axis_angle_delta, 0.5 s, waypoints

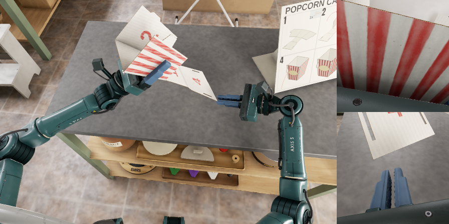R 526 -332 921, 37 87 -33, 92 -30 25, 7. L 529 -140 1161, 22 -77 61, -96 -27 1, 100. Base. Camera 121 -170 1556, 50 2 -86, -3 -100 -4

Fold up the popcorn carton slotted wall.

right position: 2.3 5.8 -1.6; rotation: 0.89 0.43 0.16 5.8; gripper: 0.4
left position: -0.2 0.1 0.1; rotation: -0.02 0.00 -1.00 2.2; gripper: 9.5
base: 0.0 0.0 0.0
